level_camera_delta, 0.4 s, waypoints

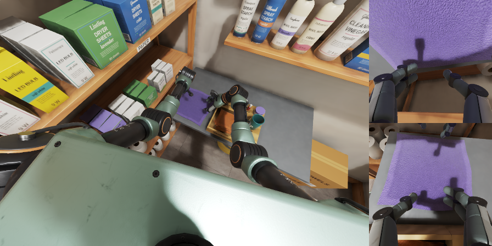R 150 667 478, -50 82 30, 40 -9 91, 51, tips 0 -35 146, 12 34 147, -12 34 147. L -31 670 578, -19 93 30, -74 6 -67, 51, tips 0 34 145, 12 -33 147, -12 -34 147. Base. Camera 728, 0 89 46, 100 0 0

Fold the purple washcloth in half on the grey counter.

R499534499500500500501t500499500i500500500m500501500 L500534499500488500501t500500500i500500500m500500500 B500500500
